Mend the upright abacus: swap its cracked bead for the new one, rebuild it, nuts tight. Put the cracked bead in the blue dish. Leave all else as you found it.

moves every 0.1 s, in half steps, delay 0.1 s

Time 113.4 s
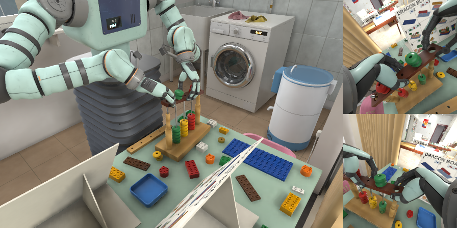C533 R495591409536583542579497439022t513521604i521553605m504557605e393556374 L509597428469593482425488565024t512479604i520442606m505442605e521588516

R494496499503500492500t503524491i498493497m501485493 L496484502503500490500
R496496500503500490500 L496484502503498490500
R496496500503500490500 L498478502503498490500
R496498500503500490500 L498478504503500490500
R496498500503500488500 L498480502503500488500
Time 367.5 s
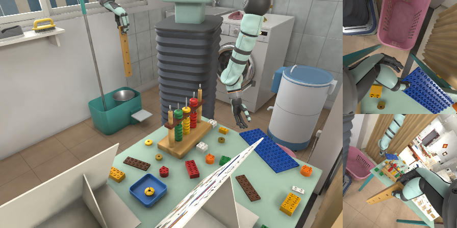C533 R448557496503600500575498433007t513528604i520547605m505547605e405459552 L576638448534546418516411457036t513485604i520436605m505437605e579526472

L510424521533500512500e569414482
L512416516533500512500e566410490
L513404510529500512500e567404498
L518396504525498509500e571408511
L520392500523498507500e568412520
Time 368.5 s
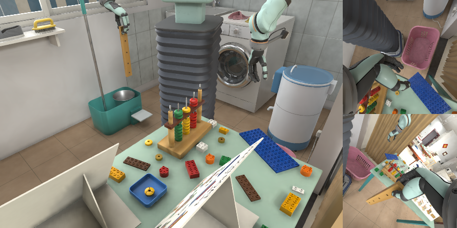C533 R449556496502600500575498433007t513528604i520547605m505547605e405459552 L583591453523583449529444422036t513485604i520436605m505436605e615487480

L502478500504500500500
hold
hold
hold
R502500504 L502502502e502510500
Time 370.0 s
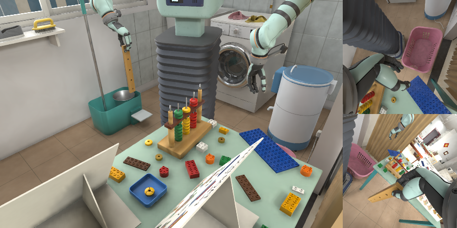C533 R448576496502600501575499433007t513528604i520547605m505548605e404475548 L584607453522585452529447420036t513485604i520436605m505436605e625510485

R500520502e500528502 L500520502e515548510
Le513532510
hold
R502496504
hold
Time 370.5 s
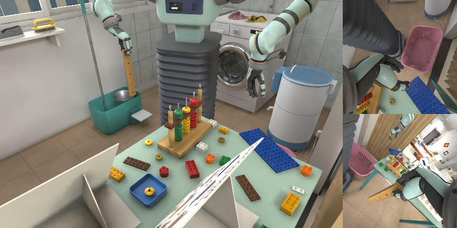C533 R448580496502600501575499433007t513528604i520547605m505548605e404480549 L584611453522585452529447420036t513485604i520436605m505436605e628520487

hold
L500502496502492504500t500503500i500497500m500497500
L503504490503484510500t500509500i500492500m500491500
L505508489504478515500t500512500i500489500m500488500
L506510487506472517500
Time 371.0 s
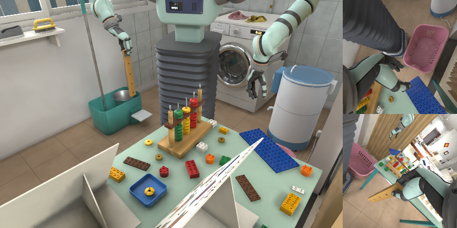C533 R448580496502600501575499433007t513528604i520547605m505548605e404481549 L584612451522587455538450422046t513490604i520431605m505431605e628521487

L506512485508470519500
L506510485508470519500
L508510485508470519500
L508512483506470519500
L506512485506472519500
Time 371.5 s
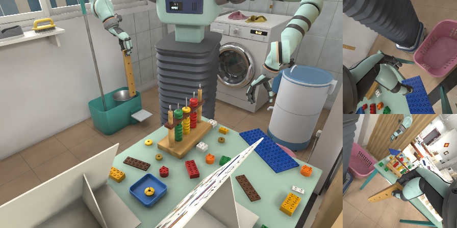C533 R449580496502600501575499433007t513528604i520547605m505548605e404481549 L586616447517593468567465435060t513497604i520425605m505424605e630524489

L506510485508472519500
L506510485506470519500
L508512485506470519500
L508510485508470519500
L508510487508470519500
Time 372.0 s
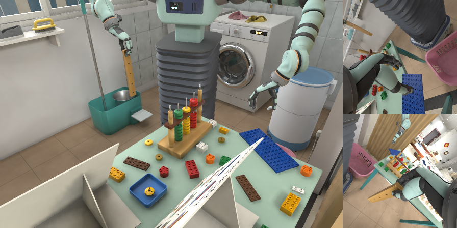C533 R449580496502600501575499433007t513528604i520547605m505548605e404481549 L588620442507597479588484455060t513497604i520425605m505424605e631529490

L508512487506470519500
L508512485506470517500
L506512485506470517500
L506512487506470519500
L508512487506470519500
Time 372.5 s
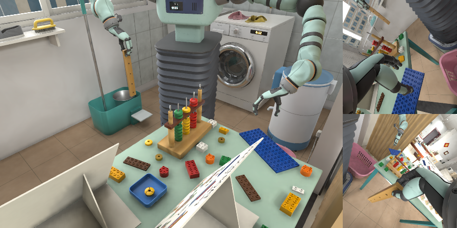C533 R449580496502600501575499433007t513528604i520547605m505548605e404481549 L590624437495599486598503483060t513497604i520425605m505424605e631536492

L508510485506470519500
L506510487508470519500
L505512489508470519500
L505514491506470519500
L505514491506470517500
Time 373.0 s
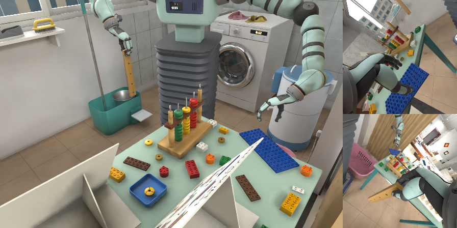C533 R449580496502600501575499433007t513528604i520547605m505548605e404481549 L591628433478597490596523516060t513497604i520425605m505424605e630546494

Rt501516494i498491496m500493496 L503516490504474515500
L499520490505478513500
L495532489
L491542491500496502500
L489544495
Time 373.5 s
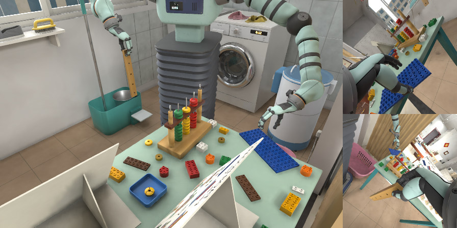C533 R449580496502600501575499433007t513528604i520547604m505547605e404481549 L591636430471595490590531531060t513497604i520425605m505424605e627554495

L488540497
L492522499
hold
hold
hold
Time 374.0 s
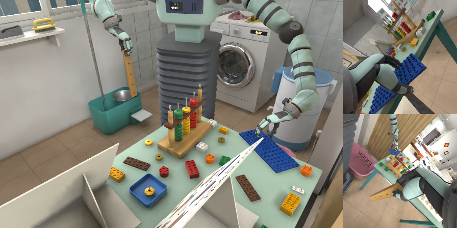C533 R449580496502600501575499433007t513528604i520547604m505547605e404481549 L589643429471595490590531531060t513497604i520425605m505424605e620561493

L492496497500502500500
L487494492
L483494492498498500500
L481496494498490498500
L477496493500486500500
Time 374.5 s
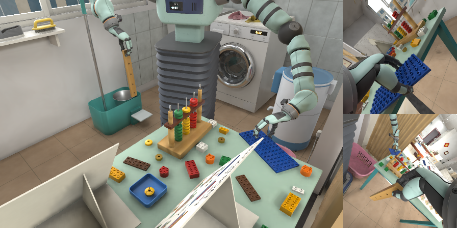C533 R449580495502600501575499433007t513528604i520547604m505547605e404481549 L585643427471595489589531534060t513497604i520425605m505424605e620561492

L475494491500484500500
L473496489500482500500
L473496489500480500500
L473496489498480500500
L473496487498482500500
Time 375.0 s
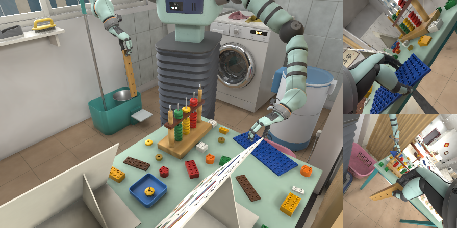C533 R449580496502600501575499433007t513528604i520547604m505547605e404481549 L579643423474595485583531547060t513497604i520425605m505424605e621561493

L474496485500482500500
L476496485500482502500
L479496487498486502500
L483496490498488500500
L487496494t500495501
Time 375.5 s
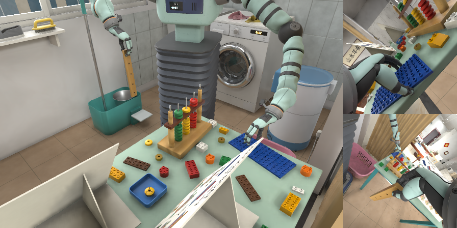C533 R449580496502600501575499433007t513528604i520547604m505547605e404481549 L573642419477595480573531561066t512503604i520425605m505424605e620562493

Lt501492501
Lt502490501
Rt502517494i498492497 Lt502488501
Lt502486501
Lt502485501
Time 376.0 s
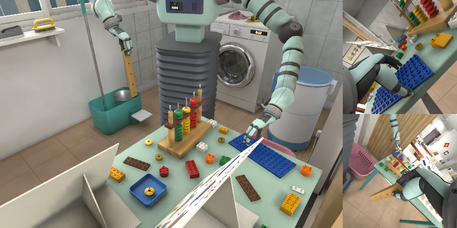C533 R449580496502600501575499433007t513528604i520547605m505547605e404481549 L573642419477595480573530561067t511505604i520425605m505424605e620562493

Lt503483500
L502496504500506502500t503482500
L507494509500510502500t503481500
L502494502t502483500
L493494493498498502500t502485500
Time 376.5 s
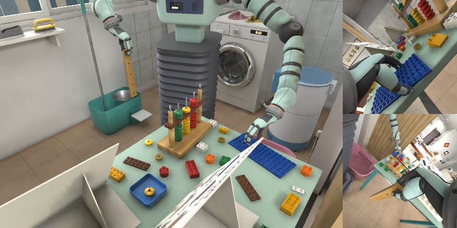C533 R449580496502600501575499433007t513528604i520547605m505547605e404481549 L574642419476595481575531558053t514490604i520425605m505424605e620562493

L489496491498492500500t499501500
L487496488500490500500t498509500
L486496486500488500500t498510500
L484496486498486500500t499508500
L484498486498486500500t499506500
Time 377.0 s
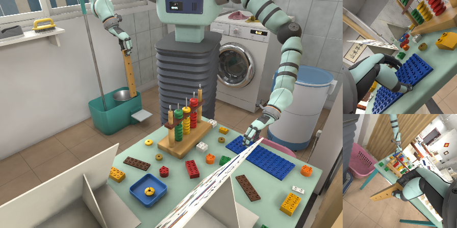C533 R449580496502600501575499433007t513528604i520547605m505547605e404481549 L571642416477595479570531565057t513495604i520425605m505424605e619562492

L484500486500486500500
L484500486500486500500
L485502488500488500500
hold
Lt501499501
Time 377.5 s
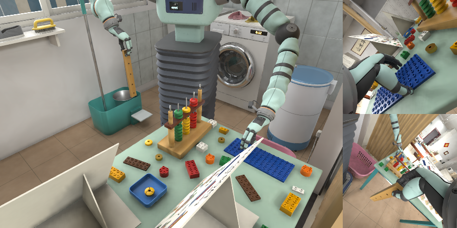C533 R448580496502600501575499433007t513528604i520547605m505547605e404481549 L567642412481595477561530573063t511500604i520425605m505424605e616563490

L498500502498500502500t501498501
Lt502497501
Lt502496501
hold
L500498502t502497500i500503500m500503500
R504496498498498498500 L503480506t502496500i500505500m500505500
